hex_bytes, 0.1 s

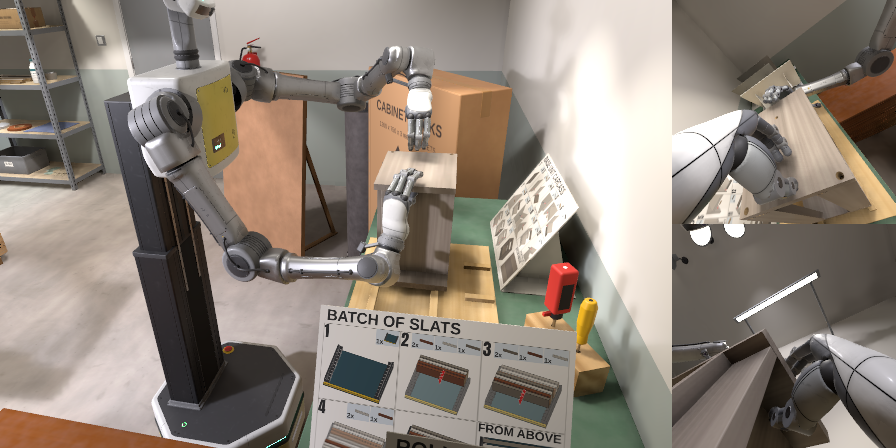R 175 458 1110, 58 -32 75, -20 -95 -25, 46, tips 14 20 133, 25 81 135, 7 82 136, -11 84 132. L 207 415 1310, 0 100 0, 7 0 100, 31, tips 15 -27 134, 25 -74 135, 7 -74 135, -11 -75 132. Base. Camera 1509, -1 45 89, 100 3 0

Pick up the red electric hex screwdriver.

80181F7C080080080092E8008008007F97F27FB8008008008007EA8057E18117ED8008017B9ABF7FF8218008007E18008007E78008007E6800800800800
